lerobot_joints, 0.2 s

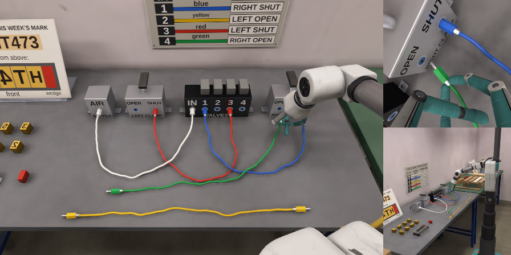R joints 61 75 -81 75 -96 47 10, 582 -555 899, 39 -5 -92, -91 13 -39, 35, tips 0 53 154, 9 4 201, -8 1 202. Torso joints 467. Base. Camera 40 -193 1594, 62 -7 -78, -13 -99 -2
{"j1.pos": 61.2, "j2.pos": 75.4, "j3.pos": -80.8, "j4.pos": 75.4, "j5.pos": -96.5, "j6.pos": 46.9, "j7.pos": 9.8, "grip.pos": 20, "thumb_x.pos": 0.0, "thumb_y.pos": 53.2, "thumb_z.pos": 154.1, "index_x.pos": 9.2, "index_y.pos": 4.2, "index_z.pos": 200.9, "middle_x.pos": -8.0, "middle_y.pos": 1.0, "middle_z.pos": 202.0, "t1.pos": 466.8, "forward.pos": 0.0, "left.pos": 0.0, "turn_left.pos": 0.0}

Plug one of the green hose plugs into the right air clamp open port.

{"j1.pos": 60.7, "j2.pos": 75.1, "j3.pos": -80.5, "j4.pos": 73.9, "j5.pos": -94.0, "j6.pos": 46.4, "j7.pos": 3.5, "grip.pos": 12, "thumb_x.pos": 0.0, "thumb_y.pos": 53.3, "thumb_z.pos": 154.5, "index_x.pos": 0.1, "index_y.pos": 2.8, "index_z.pos": 198.0, "middle_x.pos": 0.7, "middle_y.pos": -0.4, "middle_z.pos": 198.9, "t1.pos": 466.9, "forward.pos": -0.1, "left.pos": 0.1, "turn_left.pos": 0.0}
